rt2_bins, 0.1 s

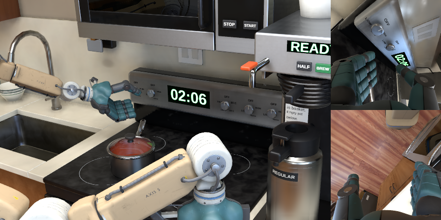R 662 -241 186, 0 0 -100, 0 100 0, 156, tips 0 -96 181, 43 93 184, 14 93 184, -14 93 184, -43 93 184. L 458 799 187, 87 36 -33, 42 -23 88, 59, tips 0 44 181, 43 -41 183, 14 -41 183, -14 -41 183, -43 -41 183. Camera 583 -993 848, 1 93 -37, 100 -3 -5

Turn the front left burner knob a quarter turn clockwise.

0 128 128 128 128 128 128 0 128 128 128 128 128 128 128 128 128 128 128 128 128 128 128 123 133 127 128 121 135 159 128 128 128 128 128 128 128 128 128 128 128 128 128 128 128
